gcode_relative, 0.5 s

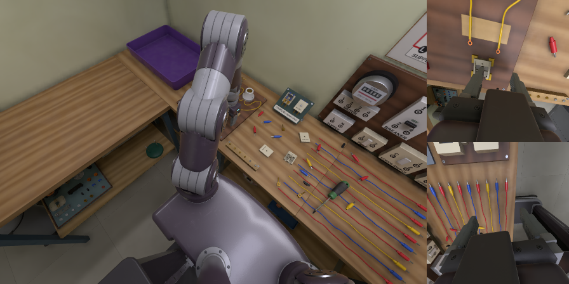R 347 -428 172, 1 0 -100, -99 -13 -1, 94. L 383 356 51, 1 1 -100, 2 -100 -1, 60. Base. Camera -13 47 728, 34 34 -88, 71 -70 0

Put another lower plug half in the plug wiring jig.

T1 G91 G1 X0.2 Y-0.4 Z-0.2
T2 G91 G1 X28.9 Y-120.4 Z1.6 A-0.1 B0.3 C2.4 S60.0
